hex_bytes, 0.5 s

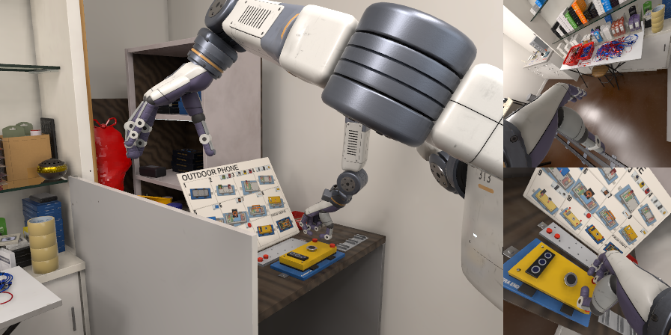R 194 433 1124, 0 100 0, -73 0 68, 13, tips 18 27 106, 17 67 108, 6 43 73, -10 40 64, -22 40 57. L -127 86 623, 0 100 0, 100 0 1, 96, tips 15 12 123, 21 -106 124, 4 -106 125, -13 -107 122, -28 -104 102. Base. Camera 1311, 0 18 98, 100 1 0

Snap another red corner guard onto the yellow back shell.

BEBB958CC800800800DBE8008008008008008008007FE8138047FB8147FC7F3814800800800800800800000800800800800800800800800800800800800800800800800800800
